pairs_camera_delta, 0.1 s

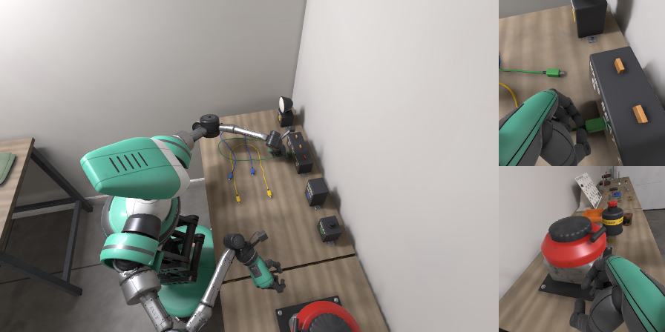R 115 379 973, 70 31 64, 17 80 -57, 7, tips 18 31 106, 18 63 108, 6 44 74, -10 40 66, -22 39 60. L 187 -47 1457, 51 66 55, 30 47 -83, 0, tips 17 -38 105, 19 -54 107, 7 -44 65, -10 -42 57, -22 -42 52. Base. Camera 1185, 0 -58 -81

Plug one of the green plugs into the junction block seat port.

R: position x=+0 y=+0 z=+0 grip=+1 thumb thumb_x=+0 thumb_y=+0 thumb_z=+0 index index_x=+0 index_y=+0 index_z=+0 middle middle_x=+0 middle_y=+0 middle_z=+0 ring ring_x=+0 ring_y=+0 ring_z=+0 little little_x=+0 little_y=-1 little_z=-1 | L: position x=-1 y=+0 z=+0 rotation rx=+0.0 ry=+0.1 rz=+0.0 grip=+17 thumb thumb_x=+1 thumb_y=+15 thumb_z=+2 index index_x=-3 index_y=-18 index_z=+0 middle middle_x=+0 middle_y=+1 middle_z=+8 ring ring_x=+0 ring_y=+1 ring_z=+4 little little_x=+1 little_y=+2 little_z=+7 | base forward=+0 left=+0 turn_left=+0.0
